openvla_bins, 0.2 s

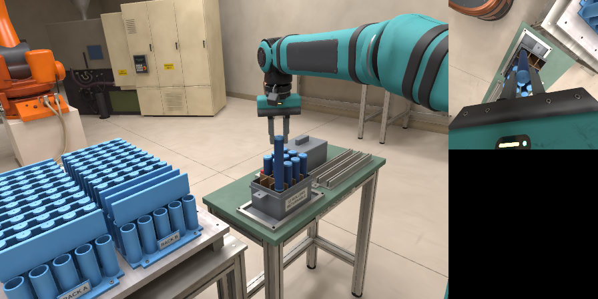R 151 -29 840, 8 92 38, -99 5 9, 26. Camera 536, -8 -92 -38

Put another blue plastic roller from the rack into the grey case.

130 155 139 128 128 128 0
